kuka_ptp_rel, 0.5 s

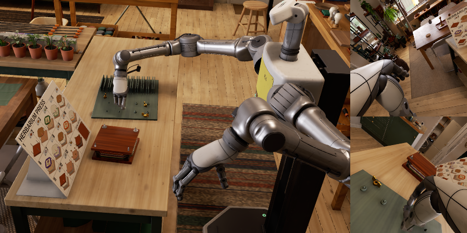R joints 59 51 -55 65 112 -74 -75, 702 -304 42, 0 0 -100, -2 100 0, 4, tips 17 37 123, 19 66 124, 7 48 73, -11 45 65. L joints 127 130 -102 99 -87 80 -172, 403 615 408, 0 0 -100, -97 -26 0, 104, tips 9 10 133, 25 -112 135, 6 -113 135, -11 -113 131. Torso joints 727. Base. Camera 507 1358 1107, -3 -83 -55, -100 0 6

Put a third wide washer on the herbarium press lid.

R: PTP_REL {A1 4.04, A2 1.89, A3 -2.35, A4 15.30, A5 -1.38, A6 4.60, A7 15.74}
R: GRIP(0.0)
L: PTP_REL {A1 -0.01, A2 -0.05, A3 -0.02, A4 -0.03, A5 0.00, A6 -0.02, A7 0.01}
